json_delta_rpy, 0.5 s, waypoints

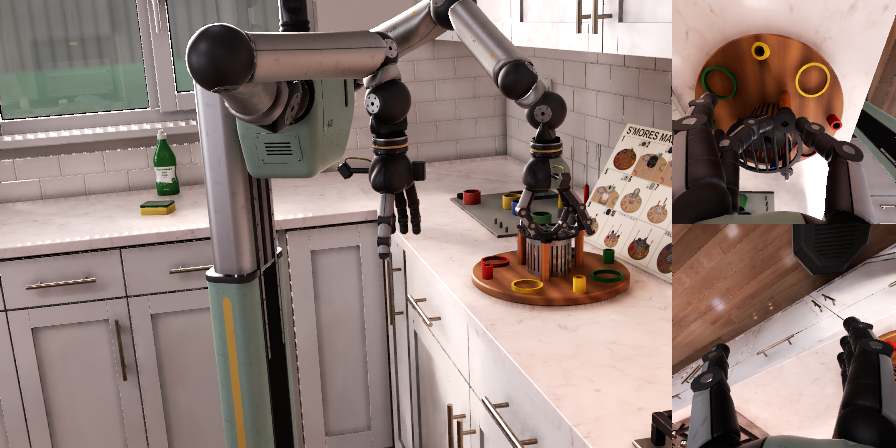R 338 -359 192, 0 0 -100, 0 100 0, 126, tips 0 -75 145, 23 74 147, 0 74 147, -23 74 147. L 576 -73 131, 0 1 -100, -93 -37 0, 22, tips 0 22 145, 23 -80 144, 0 -18 146, -23 -80 144. Base. Camera 661 -1651 573, -30 92 -26, 95 30 -7

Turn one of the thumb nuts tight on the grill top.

{"right": {"position": {"x": 0.2, "y": 0.5, "z": 0.1}, "rotation": {"roll": -0.1, "pitch": -0.1, "yaw": 0.0}, "thumb": {"thumb_x": 0.0, "thumb_y": 0.1, "thumb_z": 0.0}, "index": {"index_x": 0.0, "index_y": -0.1, "index_z": 0.0}, "middle": {"middle_x": 0.0, "middle_y": -0.1, "middle_z": 0.0}, "ring": {"ring_x": 0.0, "ring_y": -0.1, "ring_z": 0.0}}, "left": {"position": {"x": -0.5, "y": 0.2, "z": 0.0}, "rotation": {"roll": -0.2, "pitch": 0.0, "yaw": 45.0}, "grip": 0.21, "thumb": {"thumb_x": 0.0, "thumb_y": 2.2, "thumb_z": 0.2}, "index": {"index_x": 0.0, "index_y": 0.6, "index_z": 0.3}, "middle": {"middle_x": 0.0, "middle_y": -2.2, "middle_z": 0.4}, "ring": {"ring_x": 0.0, "ring_y": 1.1, "ring_z": 0.1}}, "base": {"forward": 0.0, "left": -0.3, "turn_left": 0.0}}
